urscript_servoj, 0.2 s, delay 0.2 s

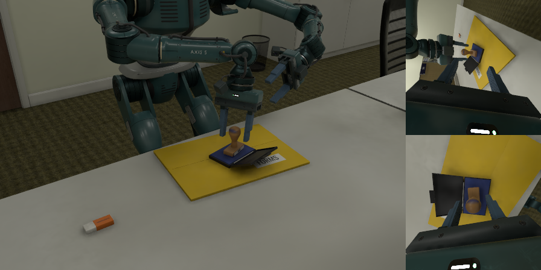R joints 82 20 -87 73 71 -93 -67, 563 -123 75, 11 -18 -98, -86 -51 0, 55. L joints 59 51 -70 100 122 -39 31, 490 66 129, 17 -90 -41, -8 40 -91, 66. Torso joints 308. Camera 1288 -694 584, -73 48 -49, 55 84 0
servoj([1.4225, 0.3419, -1.5102, 1.2734, 1.2382, -1.6197, -1.1755]) # right
rq_move(128) # right
servoj([1.0268, 0.8855, -1.2290, 1.7501, 2.1300, -0.6726, 0.5346]) # left
rq_move(101) # left
set_torso([0.308])

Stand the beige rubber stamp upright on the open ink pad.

servoj([1.4555, 0.3408, -1.4885, 1.2925, 1.2588, -1.6649, -1.1667]) # right
